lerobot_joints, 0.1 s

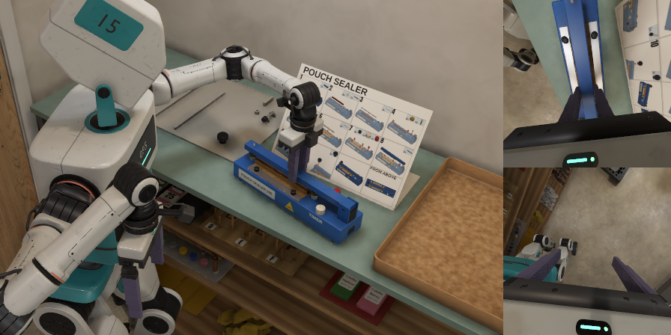R joints 161 78 -118 125 -52 116 -128, 261 -340 265, 0 0 -100, 0 -100 0, 128. L joints 91 47 -81 93 -89 100 13, 494 252 104, 0 0 -100, 55 83 0, 30. Torso joints 341. Base. Camera 581 -1134 1250, -12 77 -63, 98 18 3
{"right_j1.pos": 161.1, "right_j2.pos": 77.5, "right_j3.pos": -117.5, "right_j4.pos": 124.7, "right_j5.pos": -52.4, "right_j6.pos": 115.7, "right_j7.pos": -127.6, "right_grip.pos": 100, "left_j1.pos": 90.9, "left_j2.pos": 46.8, "left_j3.pos": -81.1, "left_j4.pos": 93.2, "left_j5.pos": -88.7, "left_j6.pos": 99.6, "left_j7.pos": 12.9, "left_grip.pos": 23, "t1.pos": 341.4, "forward.pos": 0.0, "left.pos": 0.0, "turn_left.pos": 0.0}

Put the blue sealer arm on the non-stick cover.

{"right_j1.pos": 161.0, "right_j2.pos": 77.6, "right_j3.pos": -117.6, "right_j4.pos": 124.7, "right_j5.pos": -52.5, "right_j6.pos": 115.7, "right_j7.pos": -127.7, "right_grip.pos": 100, "left_j1.pos": 91.0, "left_j2.pos": 46.3, "left_j3.pos": -81.1, "left_j4.pos": 92.8, "left_j5.pos": -88.8, "left_j6.pos": 99.7, "left_j7.pos": 13.0, "left_grip.pos": 14, "t1.pos": 341.5, "forward.pos": 0.0, "left.pos": 0.1, "turn_left.pos": 0.0}
